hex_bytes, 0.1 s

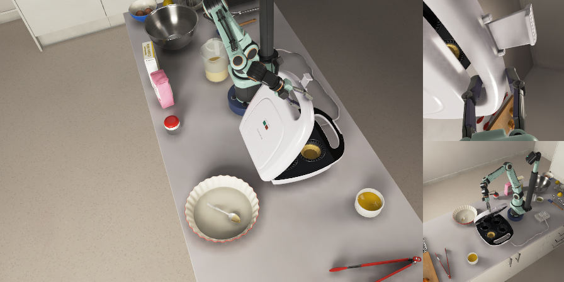R 171 1007 894, 69 72 3, 72 -69 6, 36. Camera 1345, -9 79 60, 99 11 0

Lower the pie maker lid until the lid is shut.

83B8519008E47E17DBFFF
